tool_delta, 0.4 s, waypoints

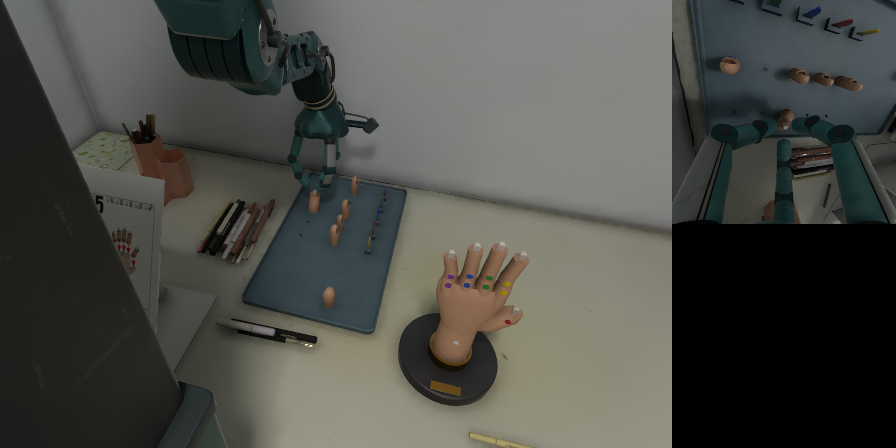R -22 490 667, -7 97 -25, -57 -24 -78, 22, tips 0 -19 152, 17 10 153, -17 10 153. Base. Camera 553, 2 67 74, 100 -3 0

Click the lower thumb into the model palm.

R500500510501499499505t500497500i502501500m497501500 B500500500
